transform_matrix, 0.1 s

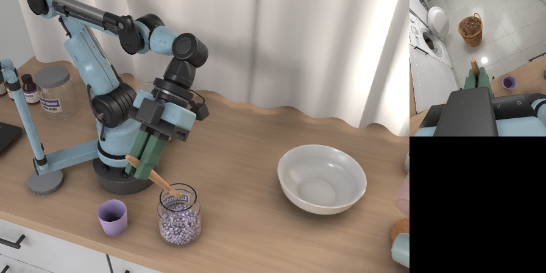R 263 -30 265, 36 -62 -70, -87 -49 -2, 10. Camera 752 -139 769, -68 32 -66, 43 90 0
matrix: 0.328 -0.873 0.360 0.263 -0.616 -0.487 -0.619 -0.030 0.716 -0.019 -0.698 0.265; gripper: 0.010

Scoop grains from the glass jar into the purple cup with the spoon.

matrix: 0.267 -0.876 0.401 0.253 -0.518 -0.482 -0.706 -0.015 0.812 -0.020 -0.583 0.241; gripper: 0.000
